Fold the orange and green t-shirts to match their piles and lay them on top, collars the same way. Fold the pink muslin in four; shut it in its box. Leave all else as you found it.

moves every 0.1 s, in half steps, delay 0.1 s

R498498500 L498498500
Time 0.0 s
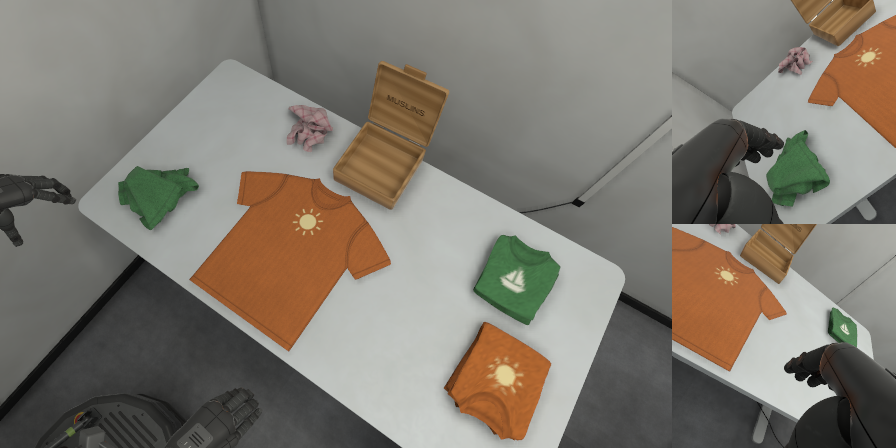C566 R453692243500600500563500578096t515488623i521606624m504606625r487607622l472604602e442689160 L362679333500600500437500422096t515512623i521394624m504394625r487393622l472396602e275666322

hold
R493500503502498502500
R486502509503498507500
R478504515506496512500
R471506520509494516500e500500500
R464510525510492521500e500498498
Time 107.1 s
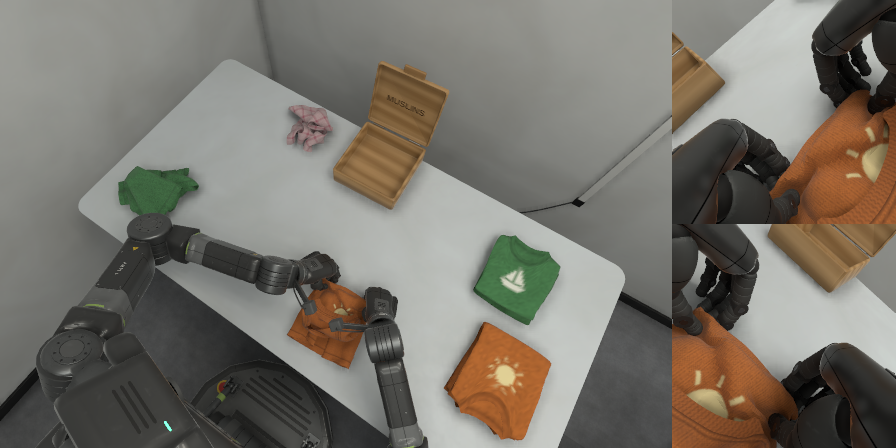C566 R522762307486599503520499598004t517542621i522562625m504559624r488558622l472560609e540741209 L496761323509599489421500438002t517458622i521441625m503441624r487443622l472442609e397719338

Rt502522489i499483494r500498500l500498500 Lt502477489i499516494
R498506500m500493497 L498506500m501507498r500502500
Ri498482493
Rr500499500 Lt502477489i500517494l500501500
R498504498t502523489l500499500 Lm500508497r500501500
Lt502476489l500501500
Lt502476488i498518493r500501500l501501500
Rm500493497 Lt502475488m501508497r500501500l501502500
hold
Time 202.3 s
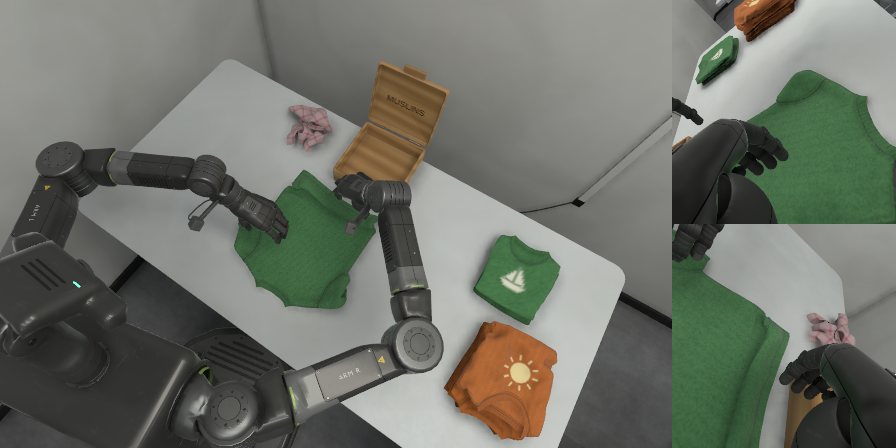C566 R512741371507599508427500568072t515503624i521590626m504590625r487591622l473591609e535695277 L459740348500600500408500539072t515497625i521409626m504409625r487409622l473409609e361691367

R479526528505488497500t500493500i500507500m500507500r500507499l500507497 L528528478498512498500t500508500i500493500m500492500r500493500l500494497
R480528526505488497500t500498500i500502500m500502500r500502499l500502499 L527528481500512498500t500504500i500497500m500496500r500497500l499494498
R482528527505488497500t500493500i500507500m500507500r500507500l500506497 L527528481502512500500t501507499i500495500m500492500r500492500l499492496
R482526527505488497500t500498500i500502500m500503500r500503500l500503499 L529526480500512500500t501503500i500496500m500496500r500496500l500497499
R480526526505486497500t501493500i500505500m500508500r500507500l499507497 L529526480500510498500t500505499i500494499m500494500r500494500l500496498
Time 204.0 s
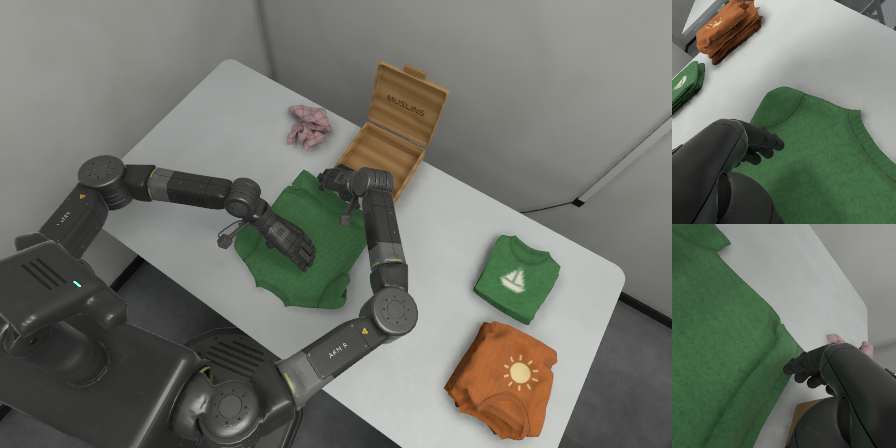C566 R505753384509598515416500554096t515490624i521604625m504604625r487605622l472600605e528701289 L471753340500600500416500554096t515510624i521396625m504396625r487395622l472397603e375699364

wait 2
R498498500500502500500 L498500500
R500504500 L498504498
R500508500500504502500 L498508498
R500510500 L498510498
R500508500502504500500 L498510500
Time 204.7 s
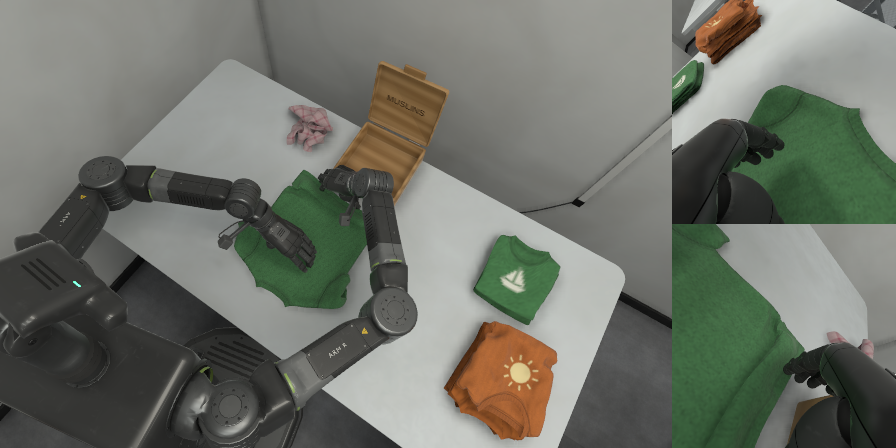C566 R505754384509599515417499555096t515490624i521604625m504604625r487605622l472600605e527702289 L471754340500600500416500554096t515510624i521396625m504396625r487395622l472397603e375700363

R500508500502504500500 L498508500
R500508500 L498508498
R500508502502502502500 L498510498
R500510502502504502500 L498510498
R500510500 L498510500
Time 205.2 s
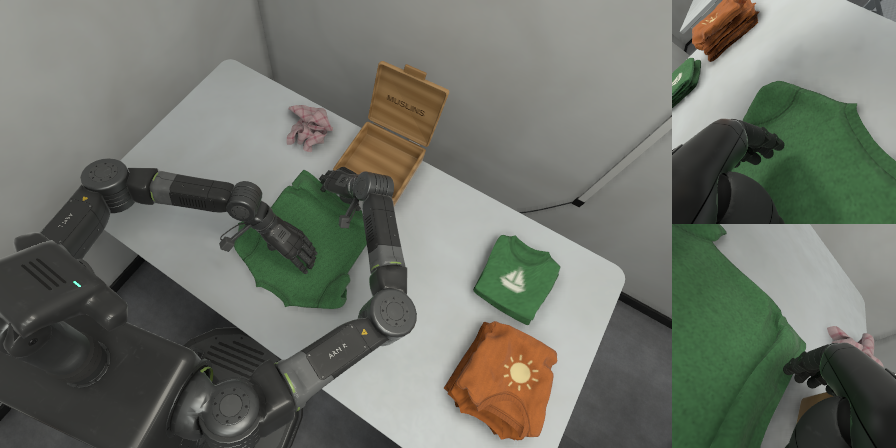C566 R506757384508598516418497558096t515490624i521604625m504604625r487605622l472600605e527704289 L471758340500600500416500554096t515510624i521396625m504396625r487395622l472397603e375702363

R498508500500504500500 L498508500500500502500
R498508502500504500500 L498508500
R500508502502504500500 L498508498
R500506500 L498508498
R500502498
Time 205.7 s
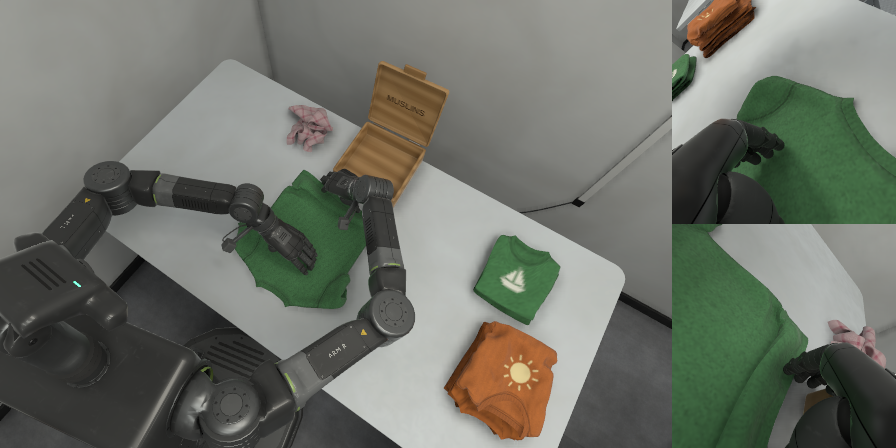C566 R506760385508598516420497560096t515490624i521604625m504604625r487605622l472600605e527705288 L471760340499600500416499554096t515510624i521396625m504396625r487395622l472397603e376704362

R498498500500500500500
R498498500
hold
hold
L496500499
R498500500
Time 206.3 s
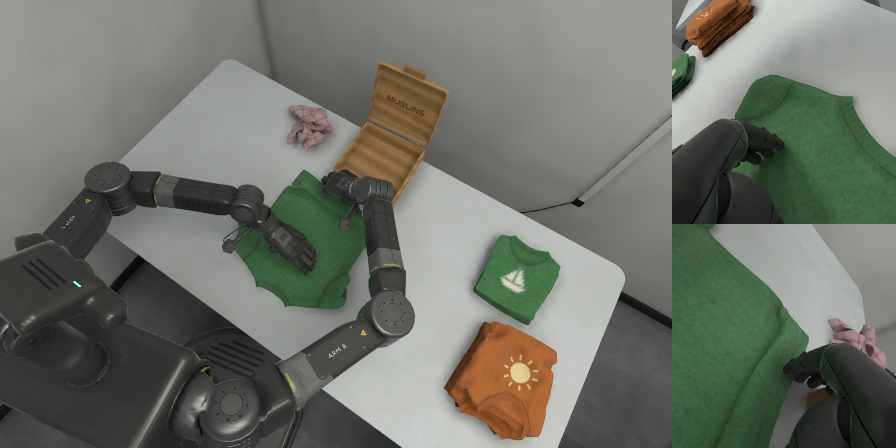C566 R506761385508598516420496560096t515490624i521604625m504604625r487605622l472600605e527705288 L471761339499600500416500554096t515510624i521396625m504396625r487395622l472397603e376704362

L498502500
R498502500l500502499 L498502498
L498502498
R498502500l500503498 L498502500
Rl499503498 L498502500
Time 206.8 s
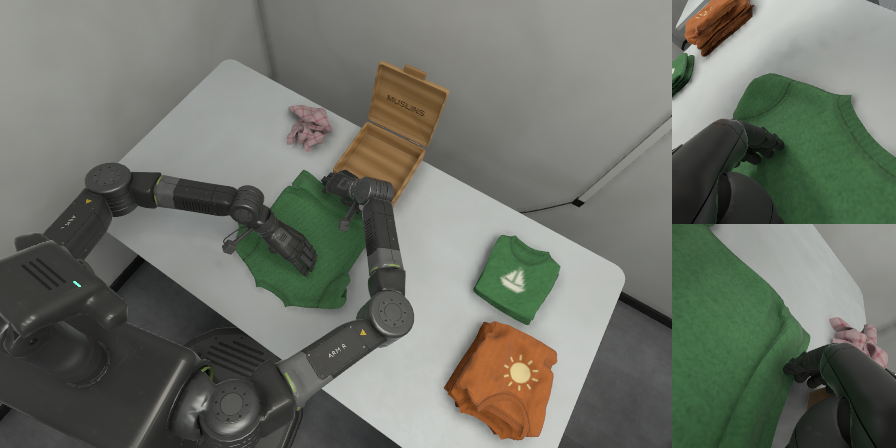C566 R506762385508598516420496560096t515489624i521604625m504604625r487605622l473601604e526706289 L471762339499600500416500554096t515510624i521396625m504395625r487395622l472397603e376704362

R498500500l499503498
R498500500 L498502500
R498502500l499502499
hold
Rl499503499
Rl499503498
Rl498504498
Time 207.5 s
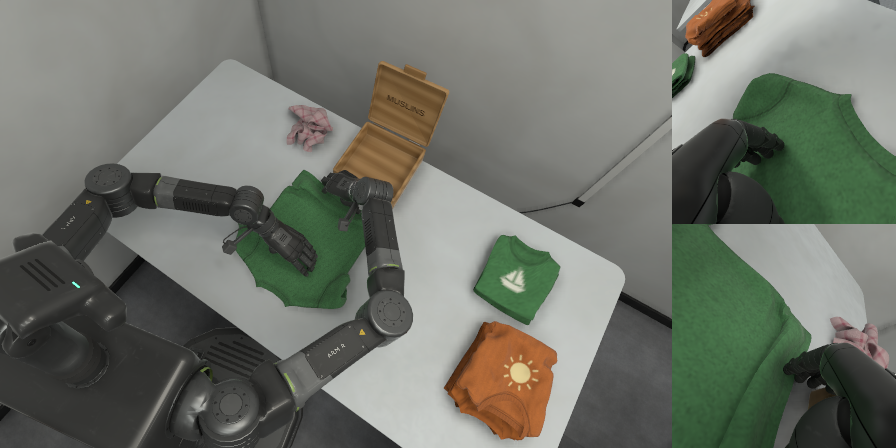C566 R506762385508598516420497561096t515489623i521604625m504604625r487605622l473601604e526706289 L471762339500600500416500554096t515510624i521396625m504396625r487395622l472397603e376705362

Rl499502499
R498500498t500501501 L495502497
R497500495l499501500 L490500490
R495500493 L488500483
R494500490t501502501l500499500 L486500480
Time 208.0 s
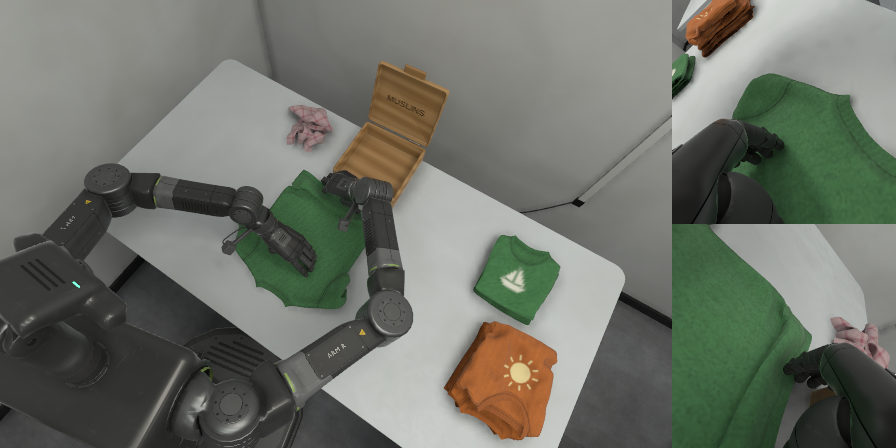C566 R506762385508598516420497561096t514489623i521604625m504604625r487605622l472604602e526706288 L470762338500600500416500554096t515510624i521396625m503395625r487395622l472397603e375705362

R492500488 L484500480
R492502488 L484500480m501501501
R494502490 L484502480
R492502490t502501501 L486502480
R492502490t503501501 L486502480m501502500
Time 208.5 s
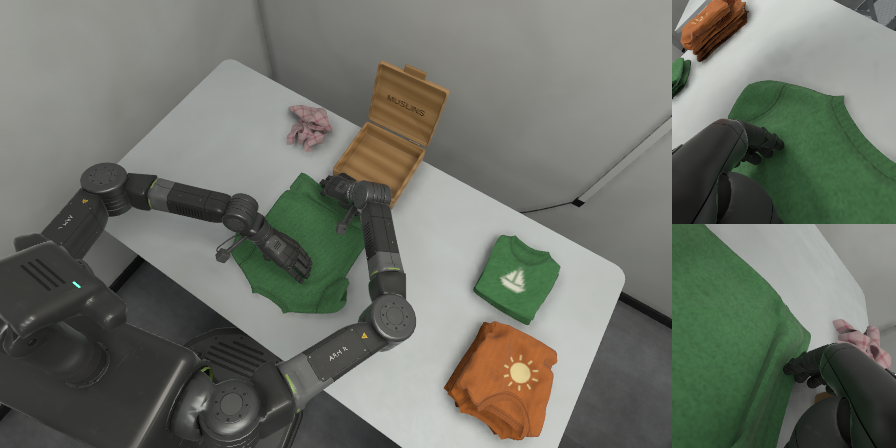C566 R505762383508598516420497561096t514490623i521604625m504604625r487605622l473600605e528706286 L467762334500600500416500554096t515510624i521396625m503394625r487395622l472397603e372705363

R494504490 L484502480
R494502490 L484502480
R492502490 L484500480m501502500
R492504490t504502501 L486500480
R492504490 L486502480
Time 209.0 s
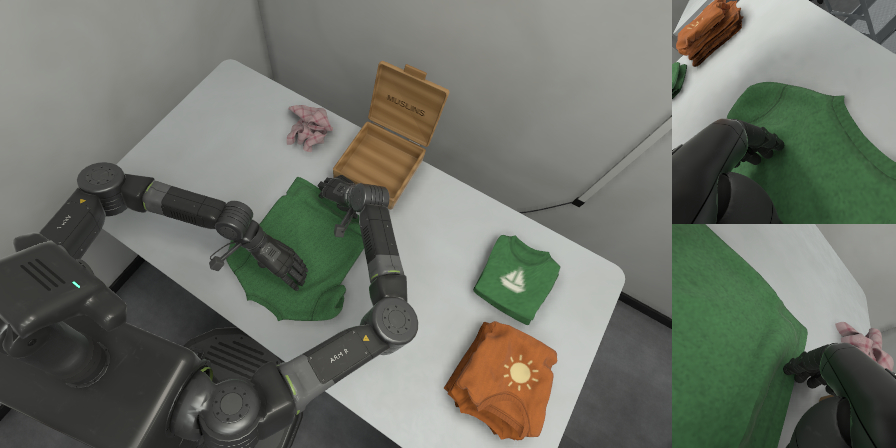C566 R504762381508598516420497561096t514489623i521604625m504604625r487605622l473600605e529706285 L464762329500600500416500554096t515510624i521396625m504396625r487395622l472397603e370705363

R492504488 L484502480m501501501
R492504488 L484502480
R494504490t504502501 L488500483
R495504493 L492502490m501501501
Rt505503501 L495502497
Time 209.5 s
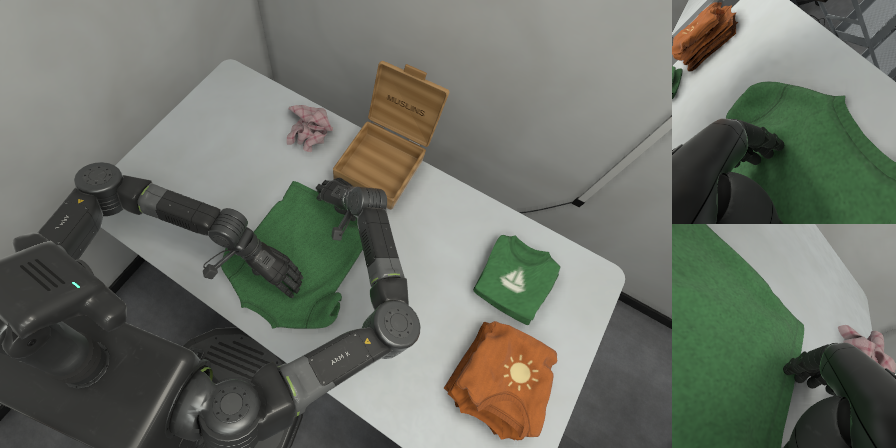C566 R503762379508598516420497560096t514489623i521604625m504604625r487605622l473600605e529706283 L462762324500600500416500554096t515510624i521396625m504396625r487395622l472397603e369705363

hold
hold
hold
R497494497 L496492499
R497484497 L496482499
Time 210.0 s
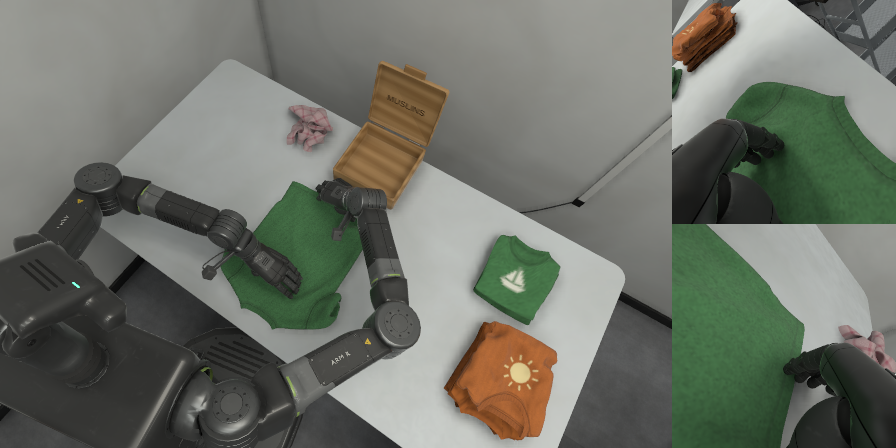C566 R503762379508598516420497560096t516490624i521604625m504604625r487605622l473600605e529706283 L461762324500600499416500554096t515510624i521396625m504396626r487395622l472397603e369705363

R498476498 L498474500
R498472498t499503501i500498501m500498500r500497500l499501500 L500474498t500497501i500503501m499501500r500502500l500501500
R503476497497498503500t497501500m500497500 L505476495t500494501i500504501m499499499r500507500l500505503
R507478495493496505500t497503500i500496501m500498500l500499501 L510478490t500489503i500506502m499500500
R512480494491496504500t498502500i500497500m500496500r500496500 L515478489t500497500i500503500m500503499r500502500l500501501
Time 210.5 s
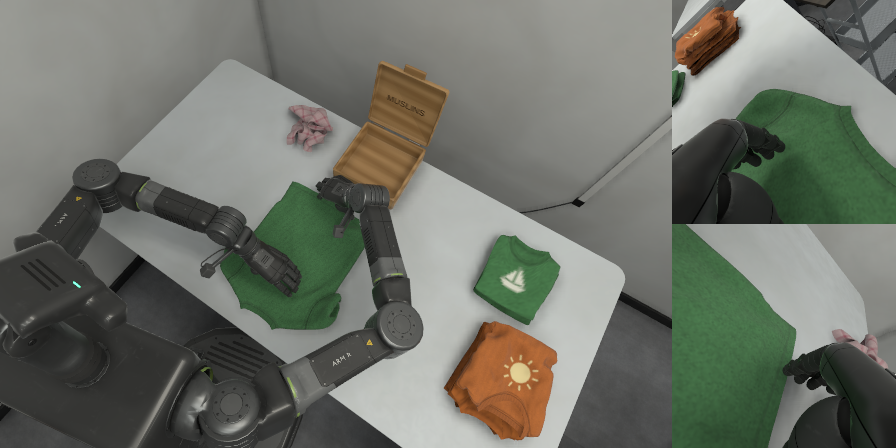C566 R504757378506599513420497560092t516494625i521600626m504602625r487602622l472601604e530704283 L463756323499600500416500554092t515505625i521400626m504396626r487401622l472400605e371702364

R512480494491496504500t499504500m500495500r500495500l500497502 L515478489500498500500t500498500i500504500m500504500r500503500l501501501
R510482492491496504500t499504500r500495500l500498501 L515478489t500500499i500500499m500504500l501503501
R510480492491494504500t499504500i500501498m500495500r500495500l500496502 L515480489500498498500t500498499i500499498m500505500r500504500
R512480492491494504500t500504500i500497498m500495500r500495500l500497501 L515480489i500501498m500505500r500504500l500501500
R512482494491494502500i500504499m500499500r500498500l500499500 L513478489500498500500t500497500i500504498m500505500r500504500l500502501
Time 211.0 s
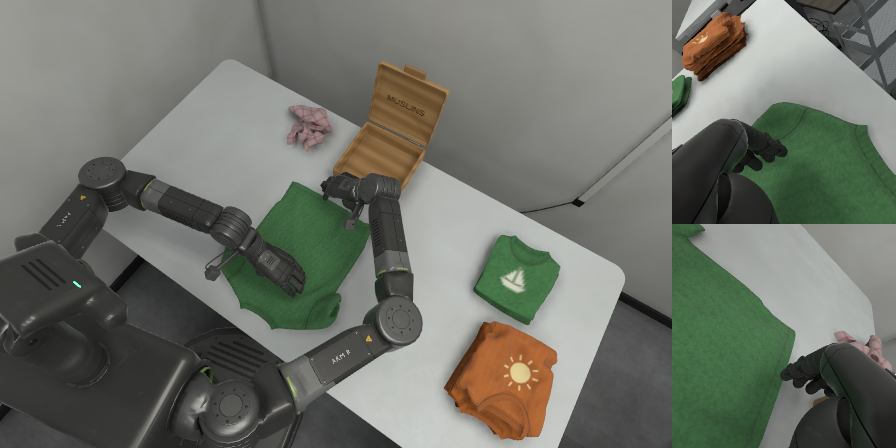C566 R507752376501600506417498556080t515499625i521595626m504595625r487595622l473595607e529702286 L467751321500600500415500553082t515501624i521405626m504404625r487405622l473404606e375700364

R510482494491496504500t500515501i500499501m500496500r500498500l500499500 L515478489t500495500i500501499m500505500r500504500l500505502
R510482492491496504500t500503500i500497500m500496500r500496500l499497501 L515480489502498500500t500495500i500504500m500505500r500504500l500507503
R512486491t500502499i500491499m500495500r500495500 L522488485t500496500i500505500m500505500r500504500
R513494489t500499499m500495500r500495500l499497500 L527494480t500496500m500505500r500504500l500505501e533494491
R516498485i500493499m500495500r500495500 L532500478t500495500i500504500m500505500r500504500e536496488
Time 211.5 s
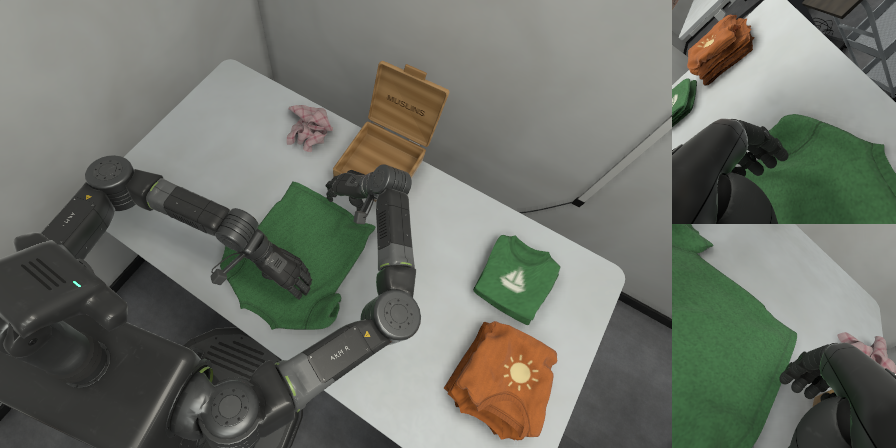C566 R510749374499600500416499554068t515506624i521589626m504589625r487589622l473586610e529700287 L473748317499600501414499552069t515495624i521412625m504411625r487411622l473411609e382698362

R514500485t500504500i500496500m500495500r500495500l499500499 L532500478i500505500m500505500r500504500l500504500e536498488
R511498486t500504500i500495500m500495500r500495500l499501499 L532500478t500496500i500505500m500505500r500505500
R511500486t500504500i500495500m500495500r500495500l499502499 L532498478t500496500i500502500m500501500r500506500l500504500
R513496487t500504500m500495500r500495500l499503498 L531498480t501485499i500507500m500504500
R513498487t500504500i500495500m500495500r500495500l499508498 L530498478t500497500i500504500m500505500r500503500l500504500
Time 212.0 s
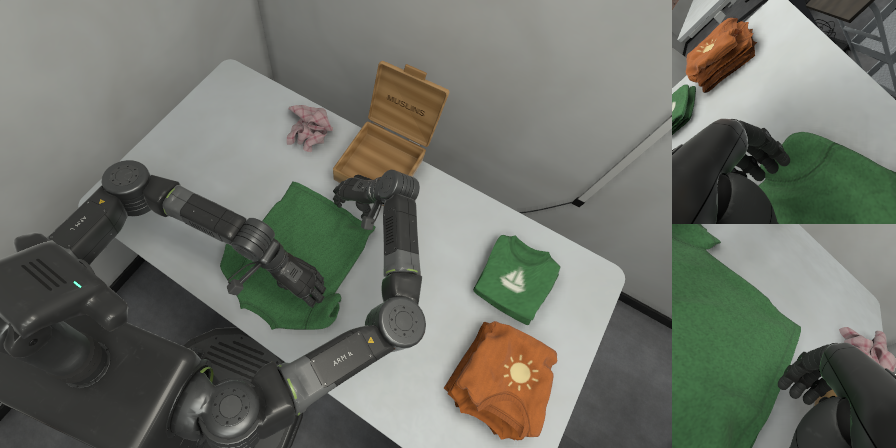C566 R514750371499600500416499554055t515511624i521582625m504581625r488582622l473582611e531700284 L482748312499600501414499552055t515487624i521418625m504416625r487419622l473417609e392697358

R513498487t500504500i500495500m500495500r500495500 L530500478t500497500i500505500r500503500l500503500
R513498487t500504500i500495500m500495500r500495500 L532498478t500499500m500501500r500505500l500504500
R513496487t500504500i500495500m500495500r500496500 L532500478t500488498i500506499m500502499l500503500
R511496486t500504500i500495500m500495500r500495500 L532498478t500497500i500504500m500505500r500504500l500505500
R511498486t500504500i500495500m500496500r500496500 L530498478t500499500i500504500r500503500
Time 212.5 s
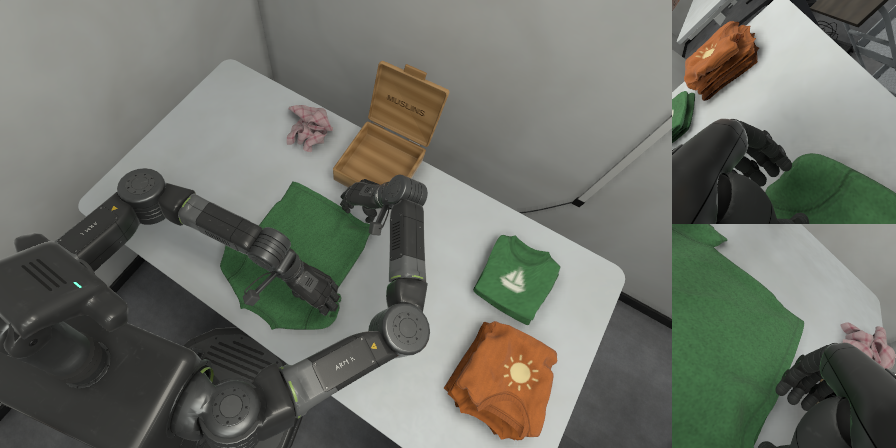C566 R518750368499600500416499554042t515517624i521574626m504573625r488574622l472590609e532700281 L490748307499600501414499552038t515477623i521426625m504422625r487424622l473423609e400698353

R513498487t500504500i500495500m500495500r500495500e506494493 L530498478t500500501i500504500m500504500r500505500l500505500
R513498487t500504500i500496500r500496500e506492493 L532500478m500505500l500503500
R513498489t500504500i500497500 L529500480t500494499m500502499
R506498491t500504500 L518498486t500499500m500502500
R501498496t500501500i500498500m500499500 Lt500497500i500501500
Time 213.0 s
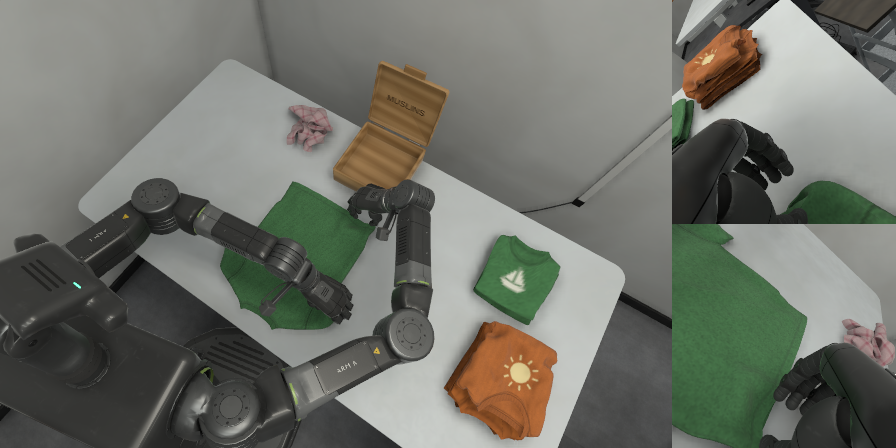C566 R522750365499600500416499554031t515523624i521568625m504569625r488569622l472590609e534699279 L498749302499600501414499552031t515475624i521430625m504428625r487429622l472427609e408698348

Rt500506499i500496499m500498499 Lt500492499i500505500m500503500
Rt500501500i501500500m500500499l500499500 Lt499500500i501500500m499500500
Rt499501500i500501500m500501500l500481500 Lt499503500m500501500
R498502498 L498504500i500497500
R498512498 L496516499
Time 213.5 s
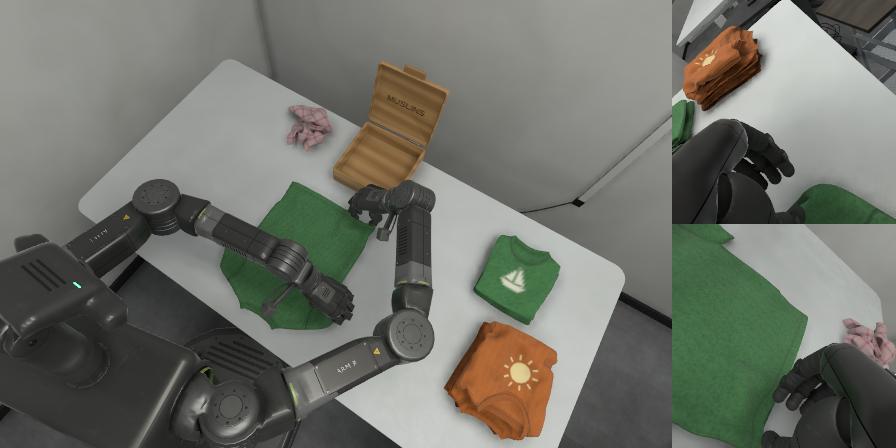C566 R522750365499600500416499554028t515525624i521568625m504568625r488569622l472575610e534699279 L498749302499600501414499552030t515475624i521430625m504430625r487429622l472427609e408698348

R498522498 L494524499498500500500
R498524500500498498500 L494526499
R498522500 L496528499e495528495
R498522500 L496528499500498498500e495534493
R498522498 L494526501e493530494
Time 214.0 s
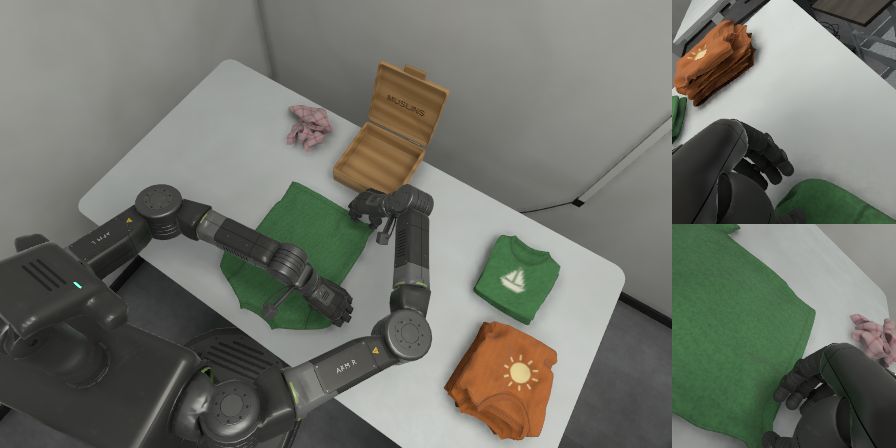C566 R522757365500600500415500553028t515525624i521568625m504569625r488569622l472571609e533702279 L497756302500600500414500551031t514476624i521430625m504430625r487429622l472427609e406705347

R498522498 L494524501
R496516499 L494520499
R496508499
hold
hold
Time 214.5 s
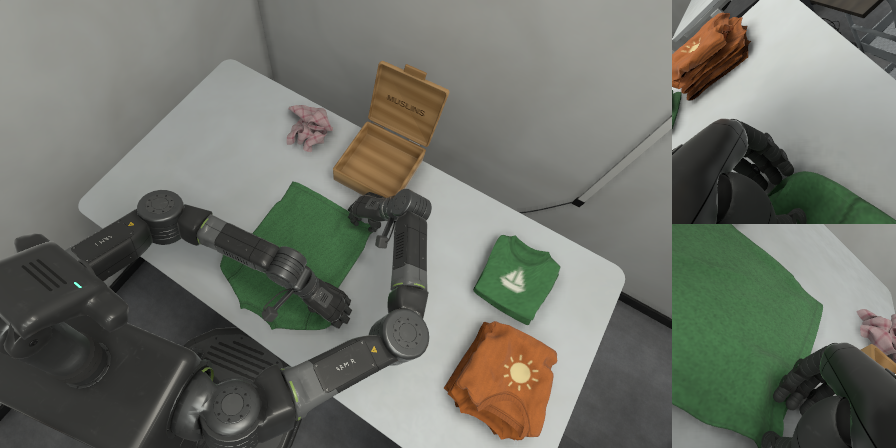C566 R522761365500600500415500553028t515525624i521568625m504569625r488569622l472571609e532704280 L497761302500600500414500551031t514476624i521430625m504430625r487429622l472427609e405708347

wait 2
R498498500 L498500498
R498502500 L498502498
R498504498 L498504500
R498504498 L498504500
R498504500 L498504500
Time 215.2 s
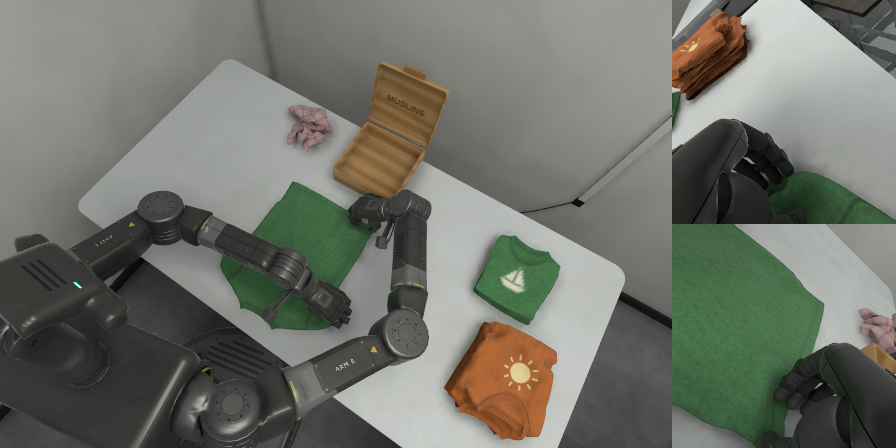C566 R522762365500600500415500553028t515525624i521568625m504569625r488569622l472571609e532704280 L497762302500600500414500551031t514476624i521430625m504430625r487429622l472427609e405708346

R498504500 L498504500
R498504498 L498506500
R498506498i500501500
Lt501501501
Rt501501500
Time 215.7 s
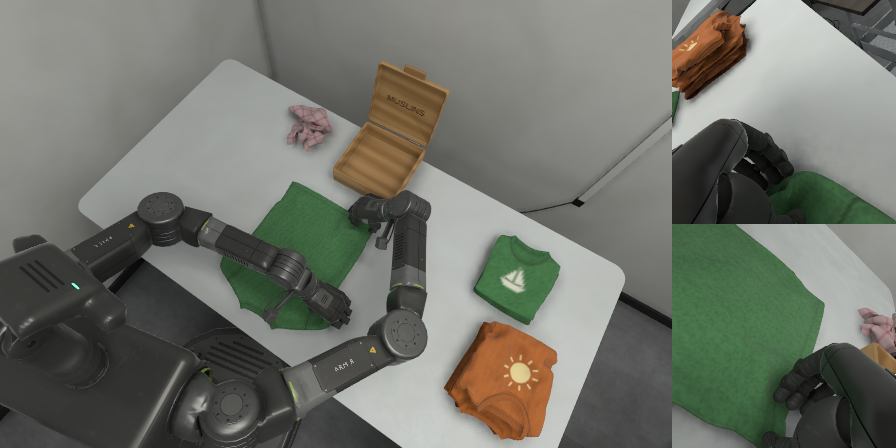C566 R522762365500600500415499553028t515525624i521568625m504568625r488569622l472571609e532704280 L497762302500600500414500551032t514477624i521430625m504430625r487429622l472427609e406709346

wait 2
Rr500497500l500496500 Lt501498500i500502500m500502500r500502500l500502500
R496504499t501508499i500497500m500498500r500495500l500494500 L496504501t501494499m500501500r500505500l500505500
Rt501516496i500493498m500496499 L493504503t502485497i500506499m500503499
R496504499t502525491i500487496m500493498r500497500 Lt503475492i500511497m500506498r500504500l500504500
R496504499t503526489i500485495m500492497r500497500l500497500 L494502501t503471490i500514496m500508498l500503500
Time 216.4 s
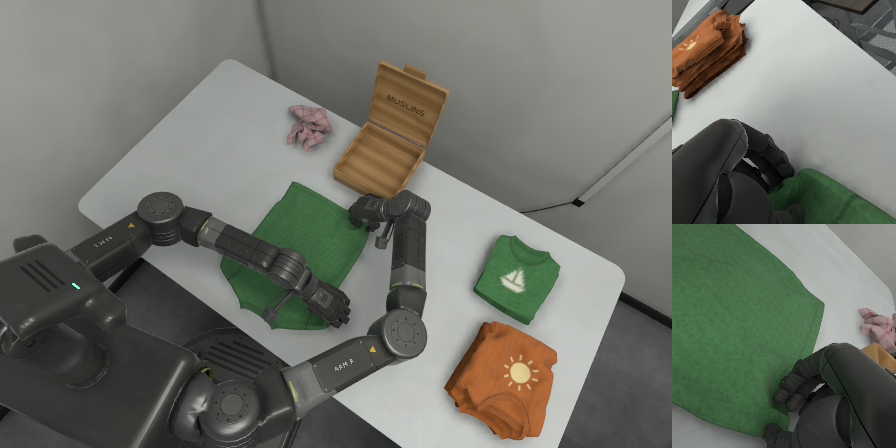C566 R522762365499600500415499553008t516540621i521561623m504564624r488564622l472566609e532705280 L496762302500600500414500551014t516464622i521436624m504433624r487434622l472432609e405709346

R496502499t502517493i500490497m500494499 Li500512496m500508498r500503500l500503500
R494502499t502513495i499491498m500496500r500497500l500497500 L494500501i499509498m500506499r500503500l500503500
Ri499489497m500496500r500497500l500498500 Lt502487494i499511497m500506499r500504500l500504500
R494504501t502514493i499488496m500495499r500497500l500497500 L494502501t502486494i499512497m500506499r500504500
Ri499487496m501495499r500496500l500496500 L493504503t502485493i500513496m500507498l500503500
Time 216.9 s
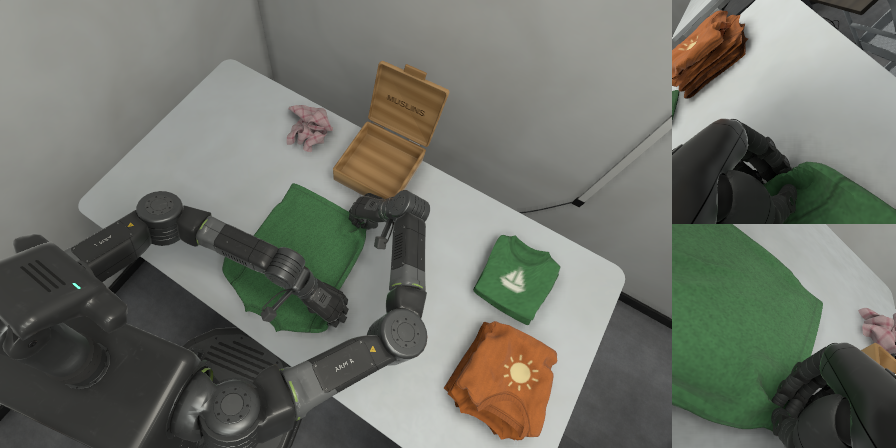C566 R521763365500600500415499553000t516546619i521559624m504558623r488560622l472562609e531705280 L496763302500600500414500551001t516455619i520439624m504439624r487439622l472437609e404709347

Rt502516493i499487496m501495499 Lt502484493i500514496r500503500l500503500
R494506501i500486496 L493506503t502483492i500515495m500507498r500503500l500503500
Rt503518492i500486495m500495498r500498500l500498500 L493506503
R494506501t503519491i500485494m500495498r500498500l500498500 L493506505t502482491m501508497r500502499l500502500
Ri499485494m500494498r500497500l500498500 Li499516494m501508497
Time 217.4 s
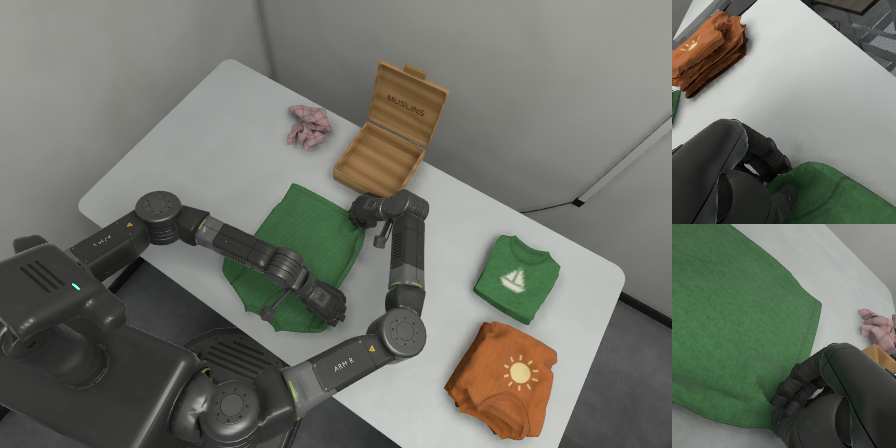C566 R521762366499600501415499553000t516546620i521558624m504555623r488556622l472557609e531705281 L495763303501600499414501551000t517454620i521439625m504440624r487443622l472441609e404709347

Rl500498500 L493506503r500501500
R497504497i498484494 Lr500501500
Rt502519490r500499500 L493504503l500501500
Rm500495498l500499500 Lt502481491
Rt503520490i499483493r500499500
hold
Rl500499500 Li499517494m500508497r500501500
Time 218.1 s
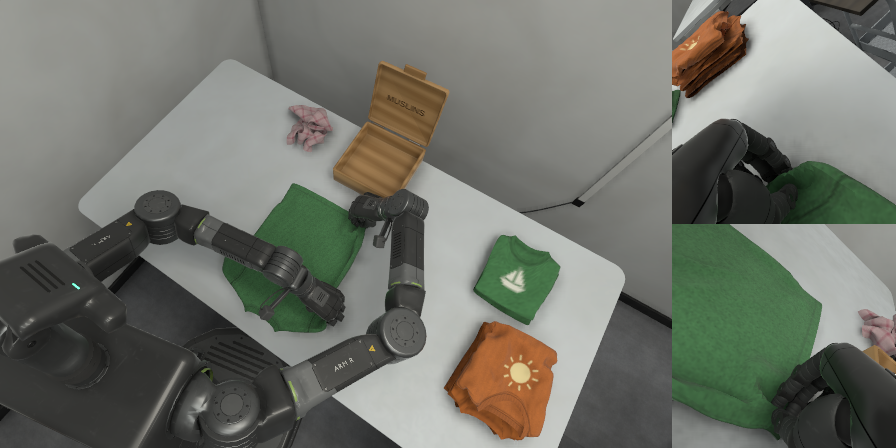C566 R521762366499600500415499553000t515546620i520558625m504554623r488553622l472554609e531705281 L495762303501600500414501551000t517454621i521439625m504441625r487445622l472443609e403709347

Lt502481490
Rm500495498
Li499518494m500509497r500501500l500501500
hold
Rt504520490i500482493m501495498r500499500
Lt502479489i499518493m501509496r500501500l501501500
hold
R496504499498500498500t504521489 L496504501r500501500
R496500499m500494498l500499500 L496498501
R496496499 L496490501
R496490499 L496484501
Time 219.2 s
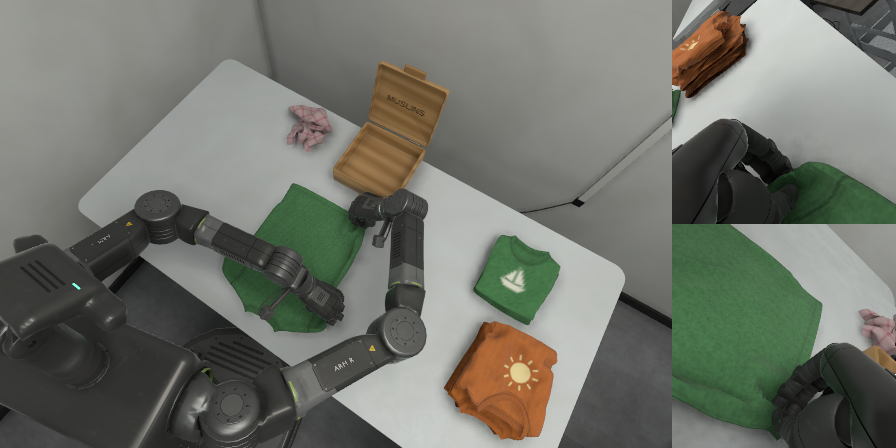C566 R521762366500600500415500553000t515546621i520558625m504554624r488552622l472554609e531704281 L495762303500600500414500551000t517454621i521439625m504441625r487446622l473444609e403709348

R496486501 L491480502
R491482502i500481493r500499500 L485476505
R489482504t504521489 L479470510i499519493
R487482503t504522489m501494497 L479470512500500502500
R487484505l500499500 L476472513
